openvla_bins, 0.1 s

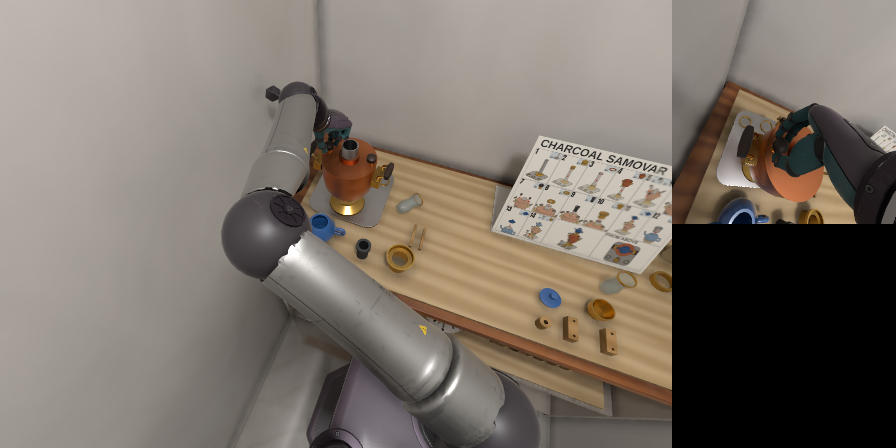R -18 -213 828, 0 52 86, 58 -69 42, 23, tips 15 27 124, 25 65 125, 5 65 125, -10 42 57, -22 41 51. Base. Camera 857, 0 -51 -86

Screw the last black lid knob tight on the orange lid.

128 128 129 127 110 99 74 128 128 128 128 128 128 128 128 128 128 128 128 128 128 128 128 128 128
